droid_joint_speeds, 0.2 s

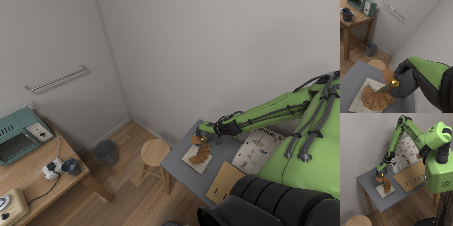R joints -53 103 113 -18 93, 395 -393 242, -1 -4 -100, 98 20 -2, 33, tips 15 23 125, 24 70 125, 6 70 125, -10 40 66. Torso joints 903. Base. Head -29 46. Camera 120 -40 860, 61 -33 -72, -48 -88 0

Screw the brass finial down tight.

[0.04, -0.05, -0.23, 0.61, -0.55, 0.66, 0.000, 0.000, 0.000, 0.000, 0.000, 0.000, 0.000, 0.000, 0.000, 0.000, 0.000, 0.000, 0.000, 0.000, 0.000, 0.00, 0.00, 0.00]
